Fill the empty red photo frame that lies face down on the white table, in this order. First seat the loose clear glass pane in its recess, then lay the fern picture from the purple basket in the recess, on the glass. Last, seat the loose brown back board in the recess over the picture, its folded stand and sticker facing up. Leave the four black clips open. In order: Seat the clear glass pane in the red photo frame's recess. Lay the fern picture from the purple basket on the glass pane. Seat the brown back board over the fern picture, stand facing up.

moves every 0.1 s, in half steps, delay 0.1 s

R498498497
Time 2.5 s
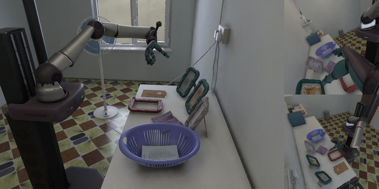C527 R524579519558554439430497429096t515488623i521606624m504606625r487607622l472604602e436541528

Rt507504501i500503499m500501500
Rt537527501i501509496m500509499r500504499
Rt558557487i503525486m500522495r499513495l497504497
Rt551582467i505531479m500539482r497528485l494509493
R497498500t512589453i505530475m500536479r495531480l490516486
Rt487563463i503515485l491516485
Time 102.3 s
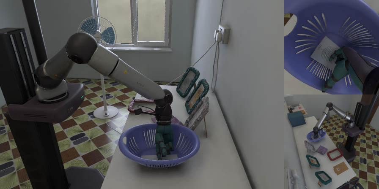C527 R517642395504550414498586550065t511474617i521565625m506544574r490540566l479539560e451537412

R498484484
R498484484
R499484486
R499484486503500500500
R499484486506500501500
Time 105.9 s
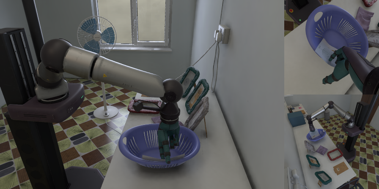C527 R517624380503579439497561579039t515500625i521565625m506544574r490540566l479539560e437539398

Rt503527499
Rt503526497
Rt503523496
Rt502515497
hold
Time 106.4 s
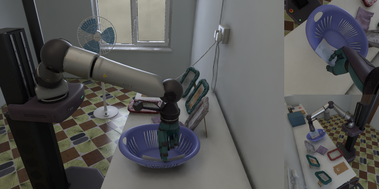C527 R517624380503579439497561579000t519540624i521565625m506544574r490540566l479539560e437539398

hold
hold
hold
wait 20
R499498498508500501500
R499498496520498503500
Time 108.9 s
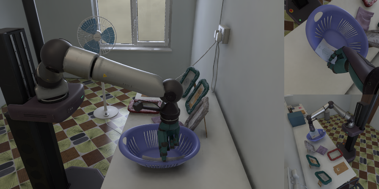C527 R517624380503580440497560580000t520544623i521565625m506544574r490540566l479539560e437540398

R499498491528498502500e501542474
R499498491531498502500
R498500494523500501500
hold
hold
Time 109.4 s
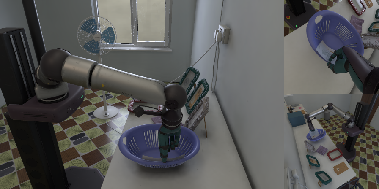C527 R517624379502589454495546589000t520544623i521565625m506544574r490540566l479539560e437546394

hold
hold
Rt502510496
R498498501
hold
hold
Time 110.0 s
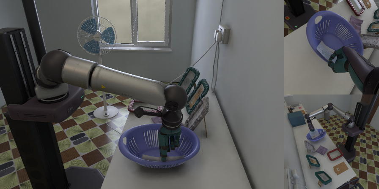C527 R517625379502589454496546589000t522552620i521566625m506544574r490540566l479539560e437546394

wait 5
Ri500494500
hold
Ri500494500
hold
hold
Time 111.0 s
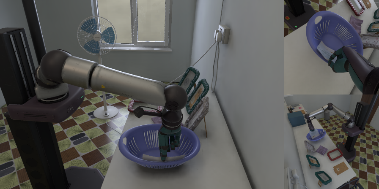C527 R517624379502589454496546589000t522551620i521564627m506544574r490540566l479539560e437546394

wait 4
R498492501510500500500
R498484504520500500500
R498478504528500502500
R498474507534500502500
R497472510537500503500
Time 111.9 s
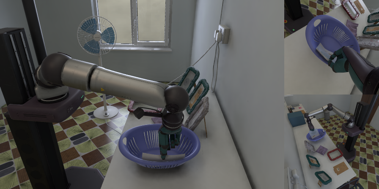C527 R517622380502594466495534594000t522551620i521563627m506544574r490540566l479539560e437550393

R497470512540500503500
R499466516538500502500
R499462518538500502500
R498458521536500501500
R496456522534500502500
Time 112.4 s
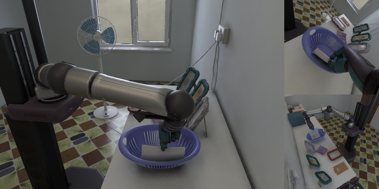C527 R517615383500600492495508600000t522551620i521563627m506544574r490540566l479539560e441556393

R496452525528500502500
R497448530524500502500
R495438538518500501500
R496432542516500501500
R495432544513500501500
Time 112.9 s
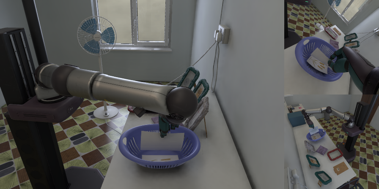C527 R517605390500600509495491599000t522551620i521563627m506544574r490540566l479539560e442556393

R495442538511500502500
R497460527
hold
R498492507
hold
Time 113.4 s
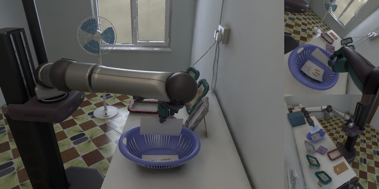C527 R517597395499599514495486599000t522551620i521563627m506544574r490540566l479539560e441553394

hold
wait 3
R496498525497500500500e485494493
R494496549494502499500
R490496579492502499500
R487494598489504498500
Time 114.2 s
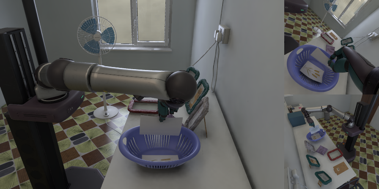C527 R516597399499599512495488599000t522551620i521563627m506544574r490540566l479539560e437550393

R486496617487506499500
R485496625487506499500
R485496629487506499500e473446514
R485496629487506499500e480448520
R485496629486506498500e489450525
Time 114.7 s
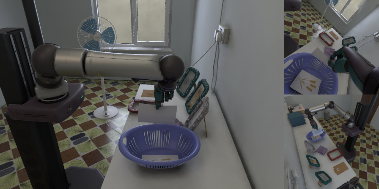C527 R514597422499600503499497600000t522551620i521563627m506544574r490540566l479539560e431539395

R484496628484506499500e495450531
R483498629484506499500e501450536
R483500629484506499500e509450543
R481502630484506499500
R483506629483506500500
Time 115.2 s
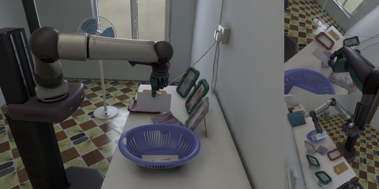C527 R511596447499600492503508600000t522551620i521563627m506544574r490540566l479539560e431528402

R480508629481506501500
R480512629478506501500
R480514629477506502500
R479514627477506502500
R479514627478506501500
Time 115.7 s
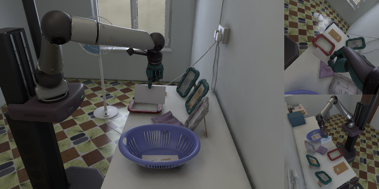C527 R508599473497597477507523597000t522551620i521563627m506544574r490540566l479539560e437519418

R479514627477506499500
R477514625477506499500
R479516621478506501500e548490596
R482524607478504501500e548502586
R485532588481504501500
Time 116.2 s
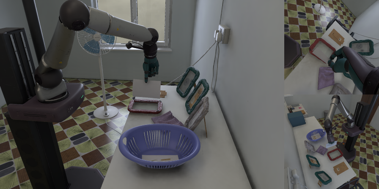C527 R504602497495592462511538592000t522551620i521563627m506544574r490540566l479539560e446515437

R489544563483502500500
R492552540486502501500
R495560521486500501500
R497562510488500501500
R498558504490500500500
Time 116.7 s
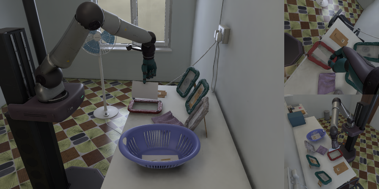C527 R503611508493587452511549586000t522551620i521563627m506544574r490540566l479539560e454518448

R498548504493500500500
R498532501494500499500
hold
hold
hold
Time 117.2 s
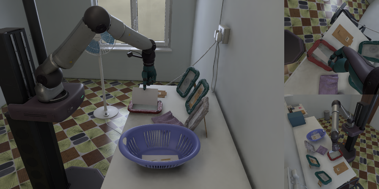C527 R503619508493585448511553584000t522551620i521563627m506544574r490540566l479539560e457521451

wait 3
R498498497
hold
hold
R497504492500496503500
R499510488501490504500
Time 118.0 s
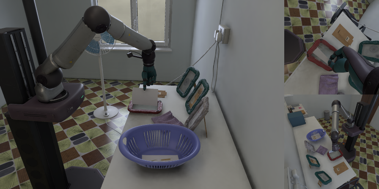C527 R503619508493585447511553584000t522551620i521563627m506544574r490540566l479539560e457521451

R498516484501486504500
R500520483501486504500
R499520488
R499518496
R500518510498498501500
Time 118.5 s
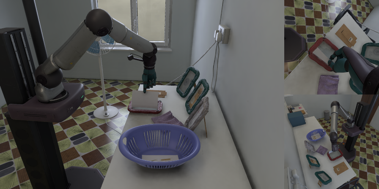C527 R503623506495585447503553585000t522551620i521563627m506544574r490540566l479539560e459523449

R501518522496500501500
R501518529493500500500
R501520532491500501500
R502522530488500501500
R502524530488500501500
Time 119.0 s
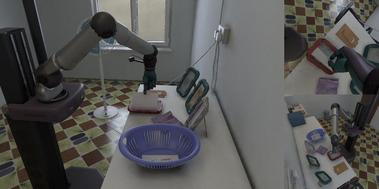C527 R504627511494582443502557582000t522551620i521563627m506544574r490540566l479539560e463527455

R501526529486500501500
R500530527486500501500
R500532524484500502500
R501532522484500502500
R500530517484500502500
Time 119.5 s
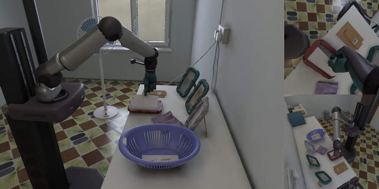C527 R504633516493576435502565576000t522552620i521563627m506544574r490540566l479539560e467532466

R499528513484500502500
R500524510486500501500
R499522508487500502500
hold
R498508501
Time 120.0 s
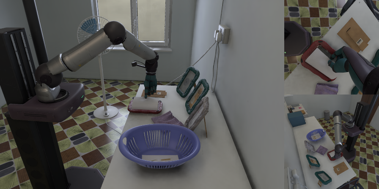C527 R504638519491569428501573569000t522552620i521563627m506544574r490540566l479539560e469537474

hold
hold
hold
R498496497515500497500e502496469
R496496495528500494500
R495494494540500493500
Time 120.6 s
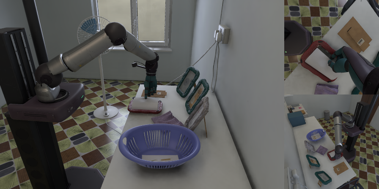C527 R505639519492571430501571571000t522552620i521563627m506544574r490540566l479539560e469537471

R495494494545500494500
R495494494545500494500
R495494494544500495500
R496496495532500496500
hold
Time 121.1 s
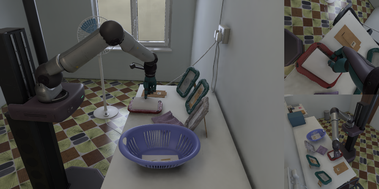C527 R504639518495588453503547588000t522551620i521563627m506544574r490540566l479539560e468534454

hold
hold
hold
Rt498489504
Rt498482504
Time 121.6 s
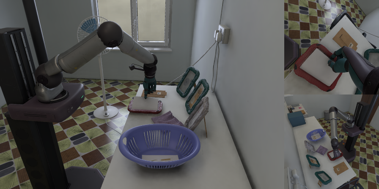C527 R504639519496591458503542591000t522551620i521563627m506544574r490540566l479539560e468534452

Rt498481504
Rt498482502
Rt498481501
Rt498483500
hold
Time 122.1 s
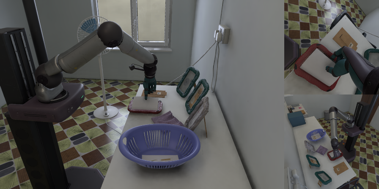C527 R504639519496591458503542591013t518524625i521560626m506544574r490540566l479539560e468534452

hold
hold
hold
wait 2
R500498520
R503494542
